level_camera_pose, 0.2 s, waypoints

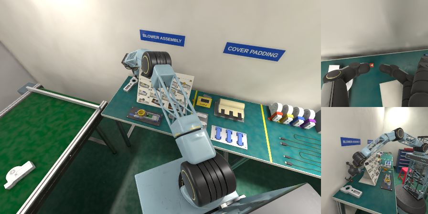R -143 828 1019, 34 85 39, 87 -14 -47, 21, tips 0 -23 157, 30 123 159, 0 21 160, -30 125 157. Camera 1715, 0 78 62, 100 0 0
R464707505534585539587486453021t500500500i500500500m500500500r500500500

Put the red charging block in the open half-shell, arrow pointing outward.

R464710504531588537589487456022i500503497m500499500
